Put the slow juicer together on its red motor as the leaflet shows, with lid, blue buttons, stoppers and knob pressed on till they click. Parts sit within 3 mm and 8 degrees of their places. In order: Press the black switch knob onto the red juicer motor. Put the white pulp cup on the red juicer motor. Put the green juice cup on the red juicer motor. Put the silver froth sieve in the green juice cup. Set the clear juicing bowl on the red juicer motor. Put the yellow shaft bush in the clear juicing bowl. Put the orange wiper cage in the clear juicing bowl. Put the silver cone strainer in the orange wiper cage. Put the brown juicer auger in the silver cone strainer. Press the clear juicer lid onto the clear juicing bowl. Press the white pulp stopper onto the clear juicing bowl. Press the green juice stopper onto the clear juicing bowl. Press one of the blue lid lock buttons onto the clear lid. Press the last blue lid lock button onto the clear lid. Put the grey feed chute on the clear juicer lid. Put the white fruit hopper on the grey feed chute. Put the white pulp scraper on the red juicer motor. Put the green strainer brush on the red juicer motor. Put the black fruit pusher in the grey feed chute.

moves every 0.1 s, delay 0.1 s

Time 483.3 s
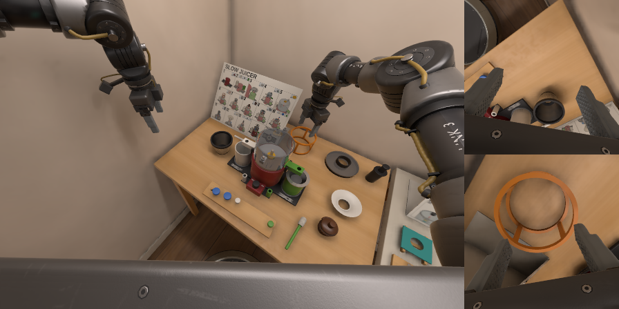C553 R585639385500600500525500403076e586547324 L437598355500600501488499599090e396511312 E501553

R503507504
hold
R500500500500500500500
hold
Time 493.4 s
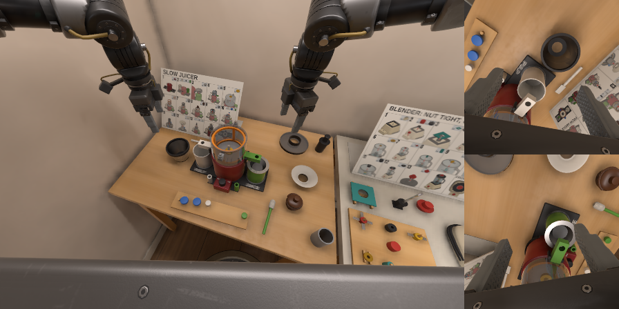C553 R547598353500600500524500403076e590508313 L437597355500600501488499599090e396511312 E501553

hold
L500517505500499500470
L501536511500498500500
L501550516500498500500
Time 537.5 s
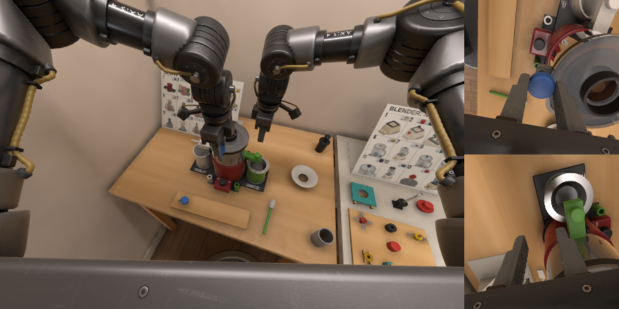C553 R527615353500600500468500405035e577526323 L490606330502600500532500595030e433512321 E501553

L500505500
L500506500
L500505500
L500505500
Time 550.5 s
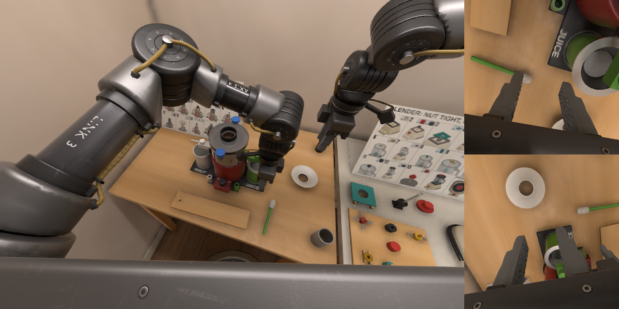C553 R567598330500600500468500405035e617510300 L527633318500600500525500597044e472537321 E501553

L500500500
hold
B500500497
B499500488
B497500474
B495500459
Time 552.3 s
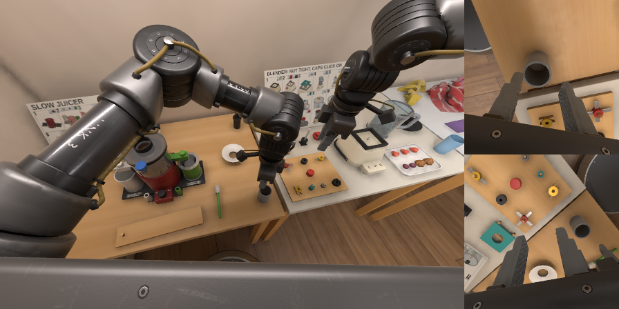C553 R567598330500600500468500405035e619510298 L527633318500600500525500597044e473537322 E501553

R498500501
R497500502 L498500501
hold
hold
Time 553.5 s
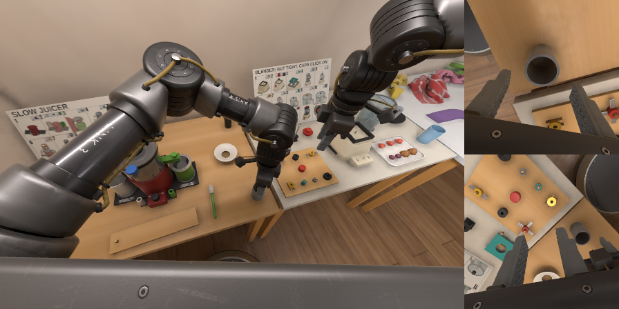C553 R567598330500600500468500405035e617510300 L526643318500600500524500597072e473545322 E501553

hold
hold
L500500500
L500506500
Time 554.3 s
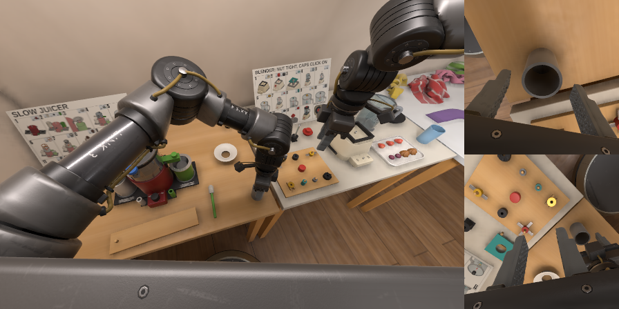C553 R567598330500600500468500405035e617510300 L526651319500600500524500597072e473551322 E501553

L500519500
L500514500500500500463
L500508499
L500503500
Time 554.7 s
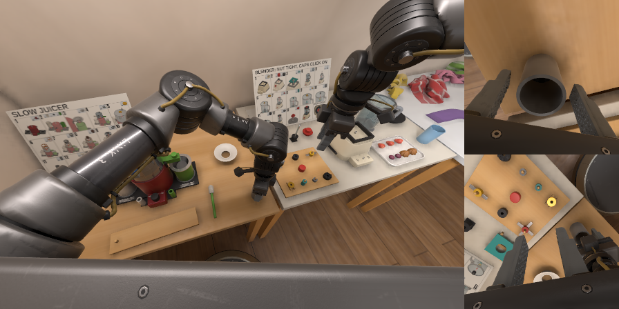C553 R567598330500600500468500405035e617510300 L526657319500600500524500597070e474556321 E501553

hold
hold
hold
L495483500
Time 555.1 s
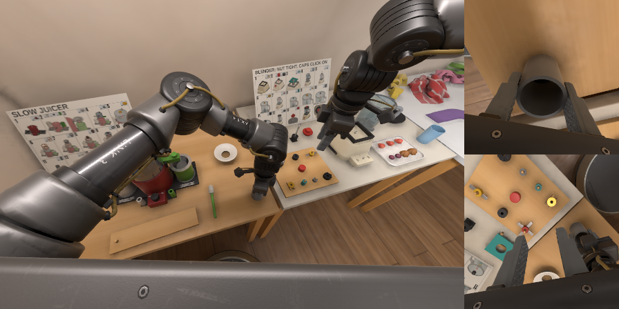C553 R567598330500600500468500405035e617510300 L526657319500600500524500597049e474556321 E501553

L488465501
L477455503
L468456504
L463456505
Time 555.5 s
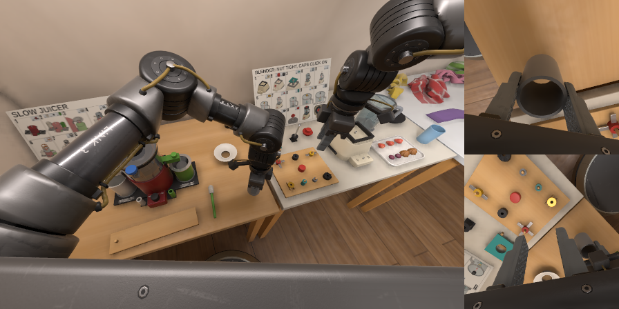C553 R567598330500600500468500405035e617510300 L518642320500600501524499597049e464544325 E501553

L462456505
L462457505
L462457505
L462456505e458464497
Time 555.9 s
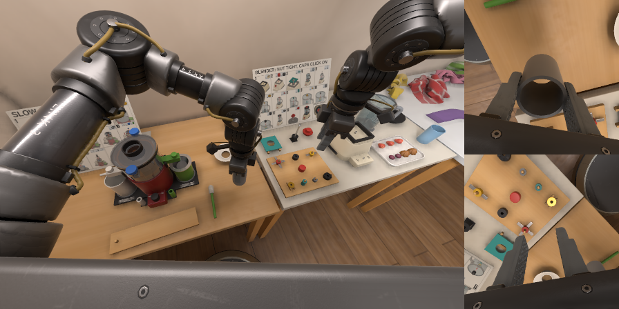C553 R567598330500600500468500405035e617510300 L502624322500600501524499597048e447531327 E501553

L462457504e459463493
L462458504e460459488
L461458505e460457483
L458460506e457463481
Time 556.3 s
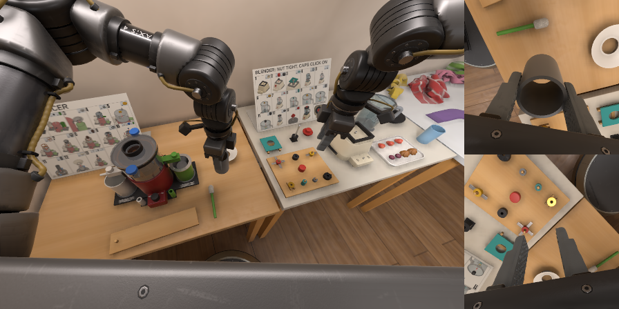C553 R567598330500600500468500405035e617510300 L487607324500600501524499597048e430514322 E501553

L455463505e453472481
L452469506e452480481
L449474507e451485480
L447481507e454485476
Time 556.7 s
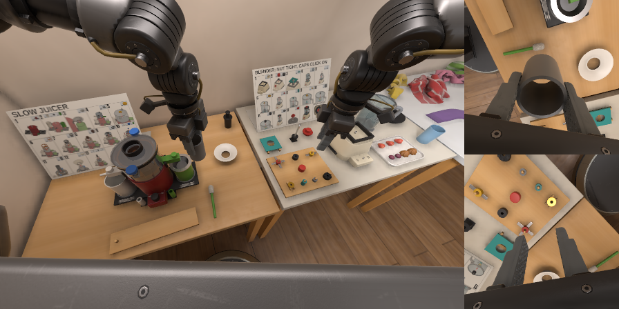C553 R567598330500600500468500405035e617510300 L468594327500600500524500597048e410505315 E501553

L446485507e456484472
L444490507e457491473
L443495507e457501476
L443499508e459506478
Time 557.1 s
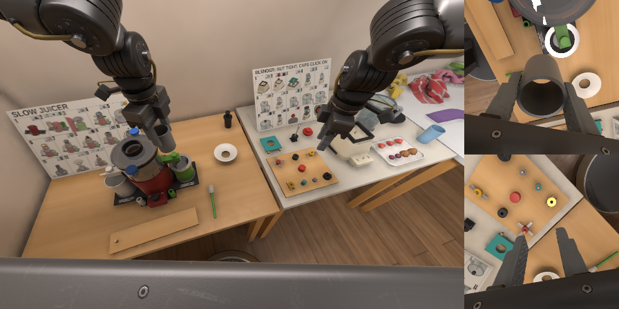C553 R567598330500600500468500405035e617510300 L445589330500600500524500597048e391502304 E501553

L444500508
L448500507
L455500506
L468504504
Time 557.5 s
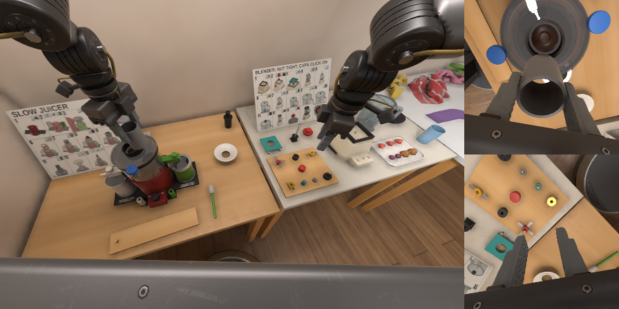C553 R567598330500600500468500405035e618510300 L424589333500600500524500597048e377506295 E501553

L481508503
L492507502
hold
hold
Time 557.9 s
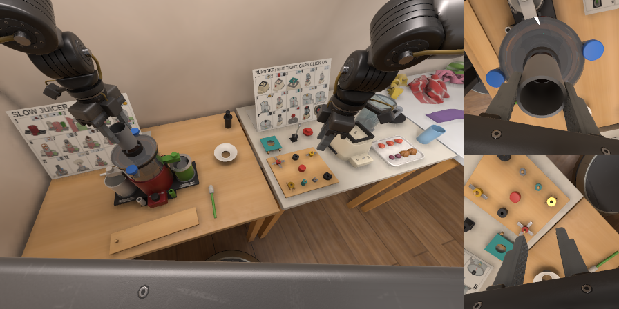C553 R567598330500600500468500405035e617510300 L419592333500600500524500597048e374508294 E501553

hold
hold
hold
hold
hold
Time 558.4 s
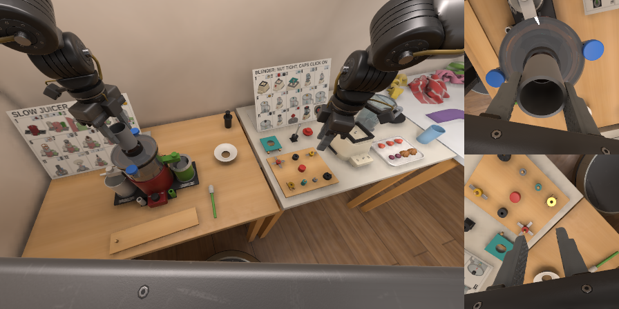C553 R567598330500600500468500405035e617510300 L419592333500600500524500597048e374508294 E501553

L501499500
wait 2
L500500500
hold
L500501500
L500503500
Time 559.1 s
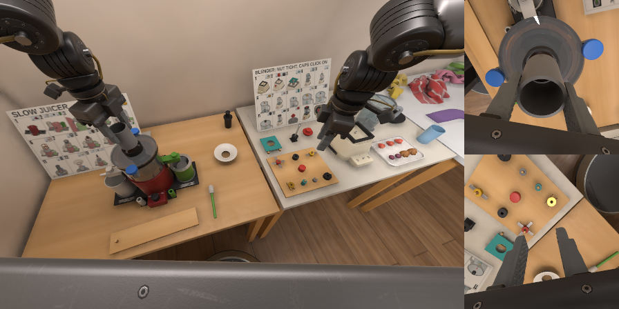C553 R567598330500600500468500405035e617510300 L419592334500600500524500597048e374508294 E501553

L499505500
L499506500
L500506500
L500506499
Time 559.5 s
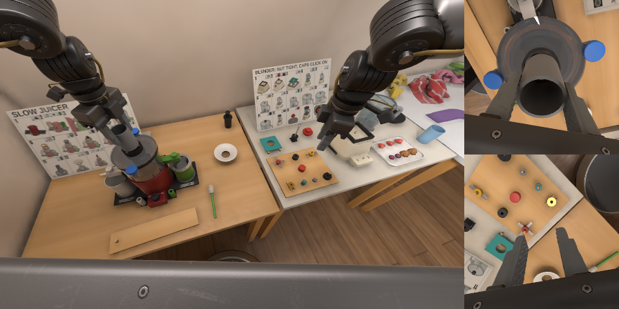C553 R567598330500600500468500405035e617510300 L419594334500600500524500597048e374509295 E501553

L500506499
L500505500
L500505500e501500501
L500505500e501500501
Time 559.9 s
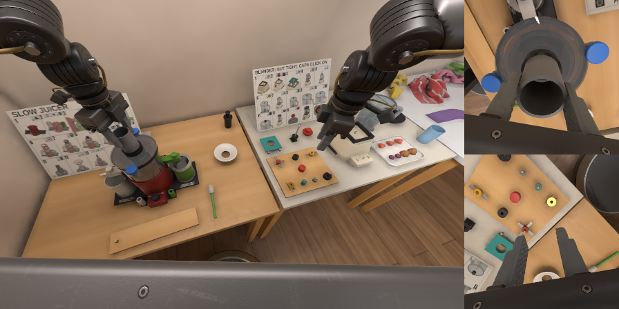C553 R567598330500600500468500405035e617510300 L419597333500600500524500597048e374510296 E501553

L500505500e500501501
L500506500
L500506500
L500504500
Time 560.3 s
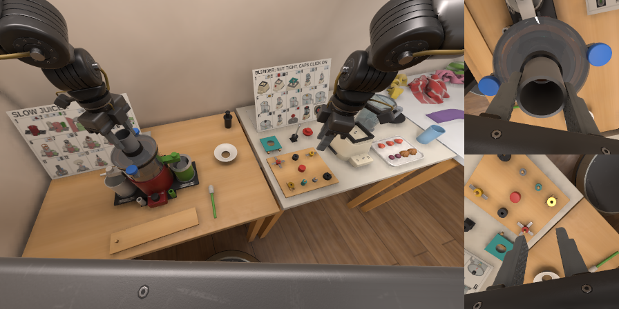C553 R567598330500600500468500405035e617510300 L419599334500600500524500597048e374511296 E501553

hold
hold
L500501500500500500514
hold
hold
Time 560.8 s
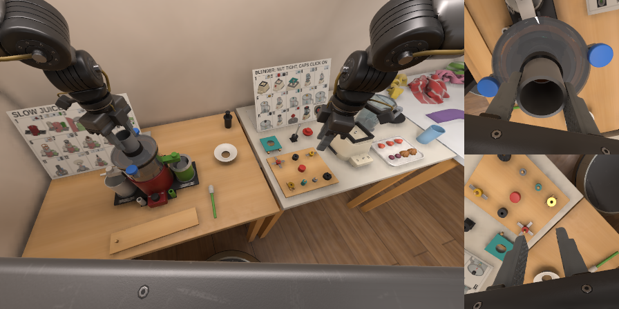C553 R567598330500600500468500405035e617510300 L419600334500600500524500597059e374512296 E501553

hold
hold
hold
L500482499
L502463500
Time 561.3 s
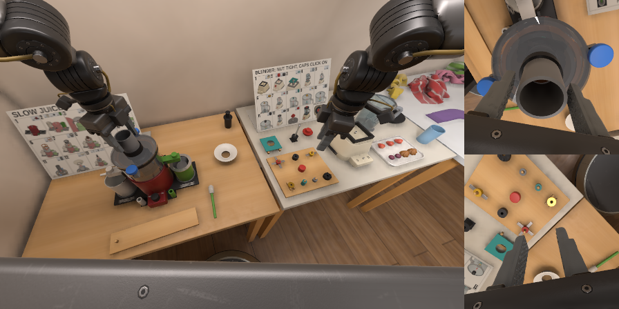C553 R567598330500600500468500405035e617510300 L419597333500600500524500597062e374511296 E501553

L510452504e514468490
L519457508500500500460e525464495
L531480515500500500460e532477510
L540507520499500500460e535496526
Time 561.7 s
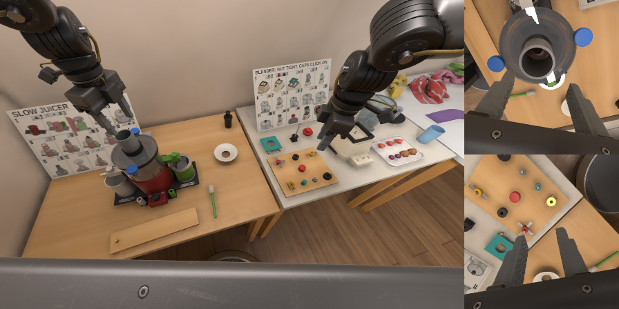C553 R567597330500600500468500405035e617510301 L426582337500600501524499597062e382499295 E501553

L542528521e535511535
L540537521500500500460e533517535
L538539519501500499473e532521533
L539539518
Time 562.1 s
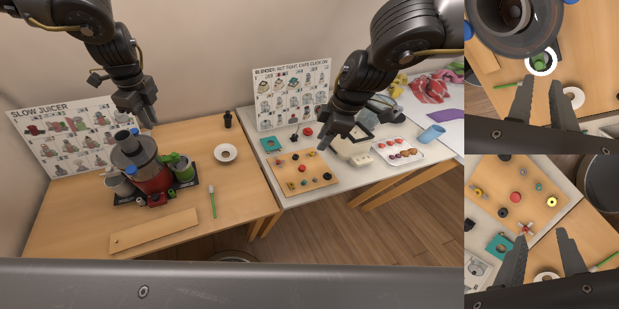C553 R567598330500600500468500405035e617510300 L442595345500600499524501597005e397504308 E501553

L539538518
L539539519
L539539519
L539540519
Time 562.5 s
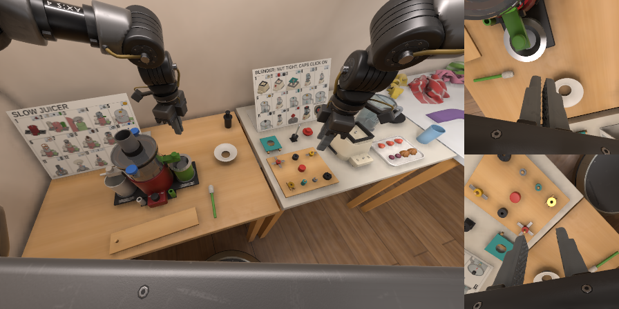C553 R567598330500600500468500405035e617510300 L458611353500600499524501597004e412515320 E501553

L538538519
L538538518e545529516
L539539518
L539539519
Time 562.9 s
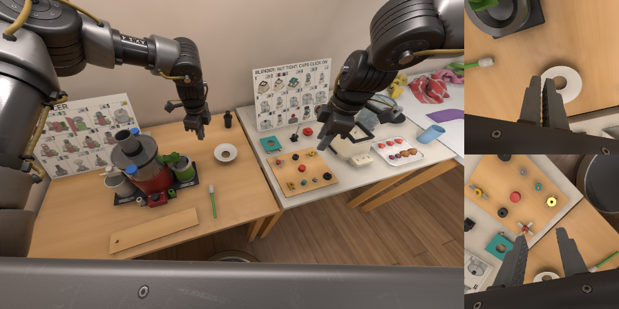C553 R567597330500600500468500405035e617510300 L474626360500600499524501597004e430527327 E501553

L538539519
L536538519
L530538515
L522536511
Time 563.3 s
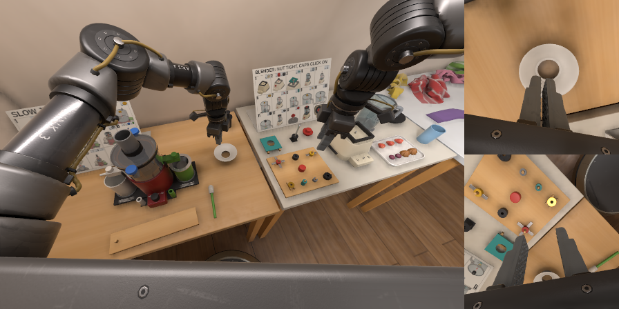C553 R567598330500600500468500405035e617510300 L489642367500600499524501597004e449543328 E501553

L512531507e519534498
L504523503e508527499
L499513501e501515500
Le500505501
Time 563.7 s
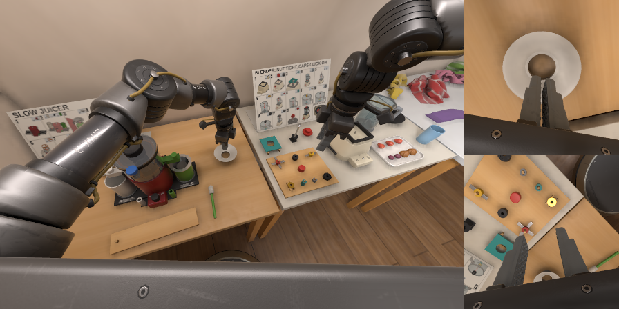C553 R567599330500600500468500405035e617511300 L492653369500600500524500597004e455555328 E501553

hold
hold
hold
L500510500
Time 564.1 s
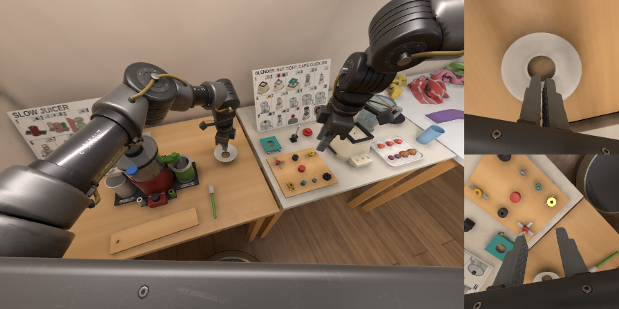C553 R567598330500600500468500405035e617511300 L492652369500600500524500597004e454554328 E501553

L500520500
L500524500e506524498
L500521500
L500518500
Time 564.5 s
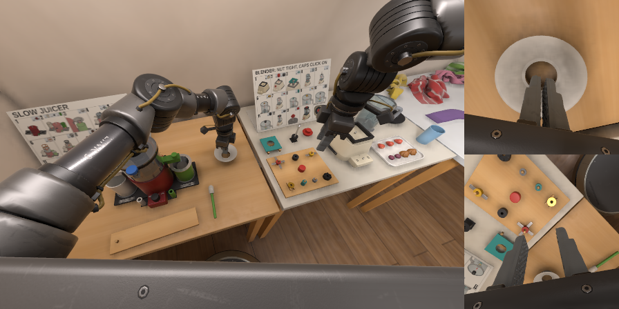C553 R567598330500600500468500405035e617510300 L492660369500600500524500597004e456562327 E501553

L500514500500500500519
L500510500
hold
L500501500
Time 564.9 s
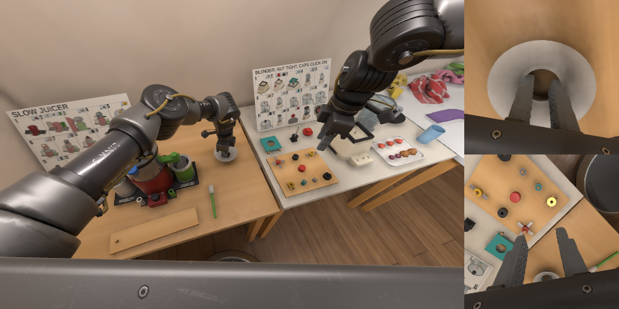C553 R567598330500600500468500405035e617510300 L492664369500600500524500597020e458565326 E501553

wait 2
L497483498
L492465496
L484450494
L478449489
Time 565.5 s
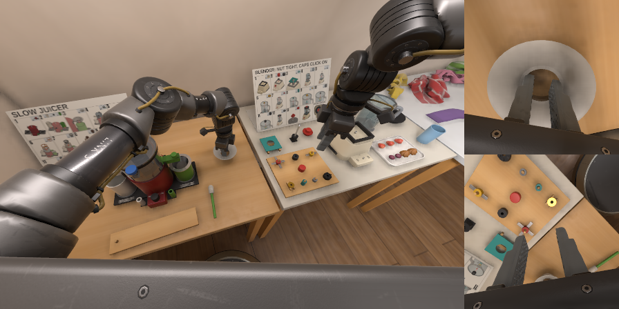C553 R567598330500600500468500405035e617510300 L490656368500600500524500597020e449556328 E501553

L475447488
L475448488e463458500
L475448488e467458497
L475448488e467461494
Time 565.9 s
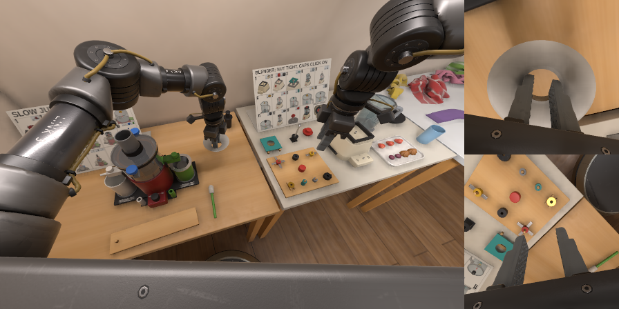C553 R567598330500600500468500405035e618510300 L480635363500600501524499597020e434539329 E501553

L475448487e468462491
L474447487e471457487
L474447487e475454484
L474448488e476455481
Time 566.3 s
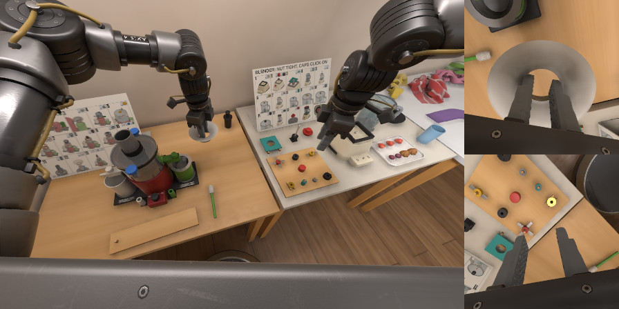C553 R567598330500600500468500405035e618510300 L470613359500600500524499597020e421522324 E501553

L473449487e477455478
L471452485e475460476
L466456482e469467474
L459463480e464474473
